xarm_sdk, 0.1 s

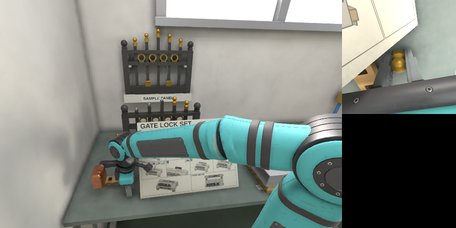R 447 219 13, 0 0 -100, -94 34 0, 21. Base. Camera -70 323 615, 78 -44 -44, -47 -88 3
arm.set_servo_cartesian([446.7, 219.0, 13.0, 179.9, -0.3, -109.8])
arm.set_gripper_position(161)
base.move(0.0, 0.0, 0.0)

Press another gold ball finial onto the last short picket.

arm.set_servo_cartesian([447.1, 218.9, 29.6, 179.9, -0.2, -109.8])
arm.set_gripper_position(0)
